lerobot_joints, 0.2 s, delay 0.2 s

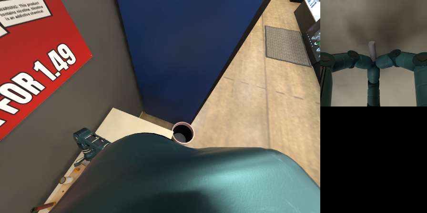R joints -42 25 59 32 -109 55, 333 299 24, 0 0 -100, 99 -17 0, 4, tips 0 -11 137, 11 6 137, -6 3 136. Torso joints 828. Base. Camera 92 -25 856, 46 -19 -87, -38 -93 0
{"j1.pos": -41.6, "j2.pos": 25.1, "j3.pos": 58.6, "j4.pos": 32.1, "j5.pos": -108.6, "j6.pos": 55.0, "grip.pos": 3, "thumb_x.pos": 0.0, "thumb_y.pos": -11.2, "thumb_z.pos": 136.6, "index_x.pos": 11.1, "index_y.pos": 6.4, "index_z.pos": 136.7, "middle_x.pos": -5.9, "middle_y.pos": 3.4, "middle_z.pos": 136.1, "t1.pos": 827.6, "forward.pos": 0.0, "left.pos": 0.0, "turn_left.pos": 0.0}

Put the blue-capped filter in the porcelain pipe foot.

{"j1.pos": -40.3, "j2.pos": 23.7, "j3.pos": 61.8, "j4.pos": 31.5, "j5.pos": -108.9, "j6.pos": 53.5, "grip.pos": 0, "thumb_x.pos": 0.0, "thumb_y.pos": -7.8, "thumb_z.pos": 134.5, "index_x.pos": 6.1, "index_y.pos": 2.4, "index_z.pos": 132.7, "middle_x.pos": -4.9, "middle_y.pos": 3.4, "middle_z.pos": 135.0, "t1.pos": 827.6, "forward.pos": 0.0, "left.pos": 0.0, "turn_left.pos": 0.0}
